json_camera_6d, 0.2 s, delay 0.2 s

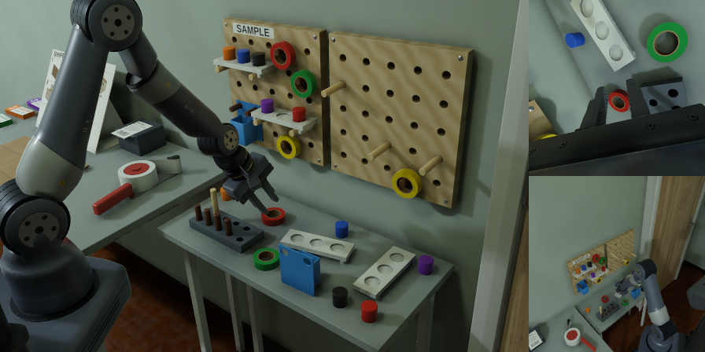R 9 64 1252, 47 63 61, -62 74 -28, 29. Camera 793, -8 -87 -48
{"arm": {"position": [0.009, 0.064, 1.252], "rotation": [0.627, 0.247, -0.738, -0.617, 0.736, -0.278], "gripper": 0.029}}

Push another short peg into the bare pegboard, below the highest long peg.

{"arm": {"position": [-0.056, 0.075, 1.286], "rotation": [0.692, 0.236, -0.682, -0.674, 0.550, -0.494], "gripper": 0.029}}
